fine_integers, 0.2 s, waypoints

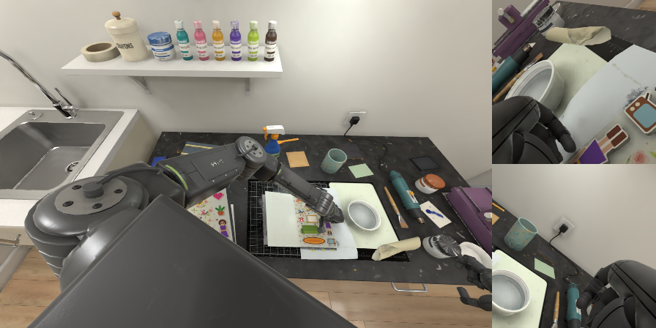R 378 -380 234, 28 9 -96, 91 28 30, 22, tips 14 15 90, 14 63 92, 6 37 62, -8 34 55, -18 33 50. L 455 -145 19, 0 1 -100, -50 87 0, 8, tips 15 -24 91, 15 -54 91, 6 -36 62, -8 -34 55, -18 -33 50. Base. Head 31 54. Camera 114 35 701, 49 31 -81, 52 -85 0
37812,-37967,23397,17506,23654,3607,2206,1367,1539,9028,1364,6348,9165,563,3661,6192,-829,3385,5530,-1794,3262,4977,45503,-14527,1903,-8072,30294,91,833,1464,-2406,9074,1487,-5391,9150,552,-3607,6191,-811,-3368,5518,-1759,-3320,4967,0,0,0,5493,9498

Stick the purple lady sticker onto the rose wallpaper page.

37815,-37958,23395,17507,23652,3611,2252,1368,1524,9027,1372,6311,9180,564,3661,6200,-831,3391,5524,-1775,3262,4978,45548,-14533,1815,-8075,30306,89,787,1434,-2459,9075,1516,-5259,9147,552,-3613,6210,-816,-3368,5531,-1740,-3324,4979,0,-6,0,5481,9488
